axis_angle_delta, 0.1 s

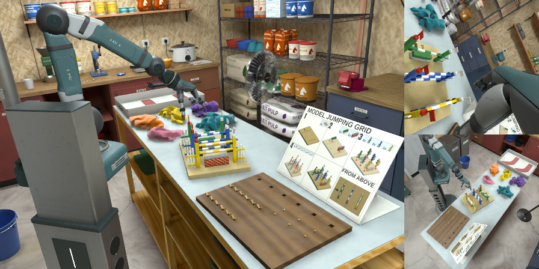R 339 -304 289, -6 -30 -95, 88 -46 9, 71, tips 15 -12 123, 15 104 124, 6 43 74. Base. Camera -860 -724 684, 88 29 -37, 28 -96 -7

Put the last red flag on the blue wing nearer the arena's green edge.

done
